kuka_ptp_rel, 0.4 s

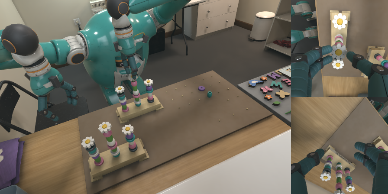R joints 7 111 50 109 116 -104 -85, 401 -382 215, -1 1 -100, -54 84 1, 60, tips 0 -39 145, 12 38 147, -12 38 146. L joints 154 31 -84 91 -58 87 80, 383 -108 220, 0 0 -100, 98 -22 0, 27, tips 0 23 145, 12 -22 146, -12 -21 146. Torso joints 309. Base. Camera 909 -345 581, -67 35 -65, 55 83 -12

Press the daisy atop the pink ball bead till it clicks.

R: GRIP(60.2)
L: GRIP(15.2)
L: SET_thumb({thumb_x 0.0, thumb_y -7.6, thumb_z -2.5})
L: SET_index({index_x 0.0, index_y 6.2, index_z -1.0})
L: SET_middle({middle_x 0.0, middle_y 7.4, middle_z -2.0})
